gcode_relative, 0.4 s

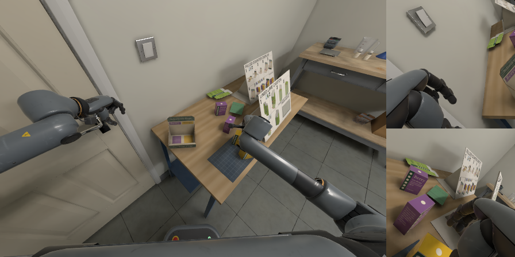R 559 -291 129, 18 -8 -98, 89 -42 19, 66, tips 17 6 124, 27 88 125, 6 89 124, -16 89 121. L 532 292 274, 24 -7 -97, -94 24 -25, 24, tips 17 -19 124, 26 -74 125, 6 -44 75, -13 -41 67. Base. Camera 128 -4 639, 66 -3 -75, -4 -100 0

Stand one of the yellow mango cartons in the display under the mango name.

T1 G91 G1 X2.0 Y1.9 Z-28.5 A0.1 B0.1 C-0.4 S60.2
T1 M100 (thumb) 0.1 2.9 -0.1
T1 M100 (index) -0.2 -3.4 0.0
T1 M100 (middle) 0.0 -1.0 0.0
T1 M100 (ring) 0.3 -4.1 0.0
T2 G91 G1 X0.0 Y0.0 Z0.0 A0.0 B0.0 C0.0 S23.6
